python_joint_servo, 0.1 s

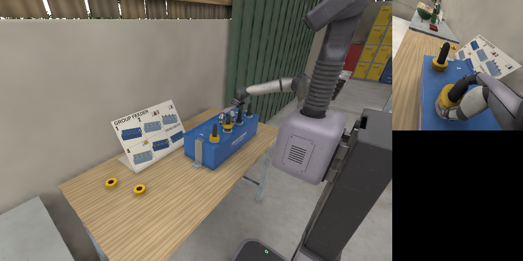R joints 123 68 40 95 142 50 141, 470 -227 194, -26 25 -93, 71 70 -1, 46, tips 13 8 104, 20 67 105, 6 66 105, -8 36 46. Torso joints 806. Base. Camera -24 619 713, 57 -65 -50, -76 -65 0
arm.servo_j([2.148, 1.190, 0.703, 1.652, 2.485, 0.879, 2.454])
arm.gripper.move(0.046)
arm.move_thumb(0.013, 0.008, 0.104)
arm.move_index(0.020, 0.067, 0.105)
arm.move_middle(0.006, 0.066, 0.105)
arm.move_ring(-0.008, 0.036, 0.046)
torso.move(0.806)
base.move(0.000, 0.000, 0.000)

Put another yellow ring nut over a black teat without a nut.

arm.servo_j([2.119, 1.183, 0.704, 1.644, 2.496, 0.859, 2.431])
arm.gripper.move(0.031)
arm.move_thumb(0.014, 0.026, 0.102)
arm.move_index(0.019, 0.058, 0.104)
arm.move_middle(0.006, 0.058, 0.103)
arm.move_ring(-0.008, 0.035, 0.047)
